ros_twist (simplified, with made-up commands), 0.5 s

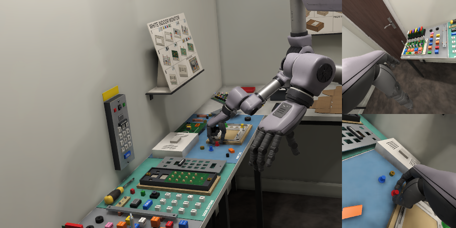R 380 -333 22, 0 0 -100, 78 -63 0, 7, tips 15 31 124, 22 62 125, 5 44 74, -11 40 66, -27 38 59. L 593 425 283, 0 0 -100, -100 0 0, 96, tips 15 12 123, 26 -105 124, 5 -106 125, -16 -106 122, -40 -102 103. Base. Camera 1113 1197 706, -31 -90 -30, -93 36 -11

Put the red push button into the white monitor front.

right_twist: {linear: {x: 0.000, y: 0.000, z: 0.000}, angular: {x: 0.00, y: 0.00, z: 0.00}}
right_gripper: {position: 0.000}
right_thumb: {thumb_x: -0.001, thumb_y: 0.007, thumb_z: 0.000}
right_index: {index_x: -0.001, index_y: -0.012, index_z: 0.000}
right_middle: {middle_x: 0.000, middle_y: 0.000, middle_z: 0.000}
right_ring: {ring_x: 0.000, ring_y: 0.000, ring_z: 0.000}
right_little: {little_x: 0.000, little_y: 0.000, little_z: 0.000}
left_twist: {linear: {x: 0.000, y: 0.000, z: 0.000}, angular: {x: 0.00, y: 0.00, z: 0.00}}
left_gripper: {position: 0.096}
left_thumb: {thumb_x: 0.000, thumb_y: 0.000, thumb_z: 0.000}
left_index: {index_x: 0.000, index_y: 0.000, index_z: 0.000}
left_middle: {middle_x: 0.000, middle_y: 0.000, middle_z: 0.000}
left_ring: {ring_x: 0.000, ring_y: 0.000, ring_z: 0.000}
left_little: {little_x: 0.000, little_y: 0.000, little_z: 0.000}
cmd_vel: {linear: {x: 0.000, y: 0.000}, angular: {z: 0.000}}
